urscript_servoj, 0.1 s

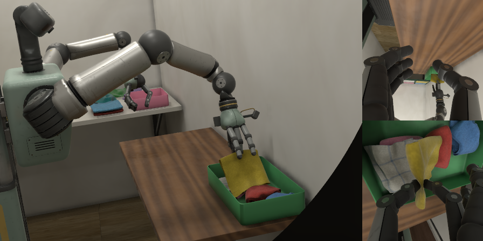R joints 118 3 -141 70 -76 32 -123, 633 -210 127, -1 -37 -93, -4 -93 37, 0, tips 0 -12 145, 23 78 145, 0 6 146, -23 77 145. L joints 136 76 -129 94 -84 44 -71, 460 404 190, 0 -58 -82, 100 0 0, 33, tips 0 27 145, 23 -24 147, 0 -25 147, -23 -24 147. Torso joints 647. Base. Camera 53 -1603 686, 27 92 -27, 95 -30 -9
servoj([2.0633, 0.0469, -2.4550, 1.2164, -1.3190, 0.5631, -2.1547]) # right
rq_move(255) # right
set_thumb([0.000, -0.012, 0.145]) # right
set_index([0.023, 0.078, 0.145]) # right
set_middle([0.000, 0.006, 0.146]) # right
set_ring([-0.023, 0.077, 0.145]) # right
servoj([2.3653, 1.3266, -2.2430, 1.6343, -1.4702, 0.7706, -1.2416]) # left
rq_move(188) # left
set_thumb([0.000, 0.027, 0.145]) # left
set_index([0.023, -0.024, 0.147]) # left
set_middle([0.000, -0.025, 0.147]) # left
set_ring([-0.023, -0.024, 0.147]) # left
set_torso([0.647])
set_base([0.000, 0.000, 0.0000])

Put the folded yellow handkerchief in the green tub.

servoj([2.0549, 0.0553, -2.4383, 1.2213, -1.3048, 0.5597, -2.1400]) # right
set_thumb([0.000, -0.003, 0.141]) # right
set_middle([0.000, -0.006, 0.141]) # right
set_ring([-0.023, 0.078, 0.145]) # right
rq_move(187) # left
set_thumb([0.000, 0.026, 0.145]) # left
set_base([0.000, 0.000, -0.0002])
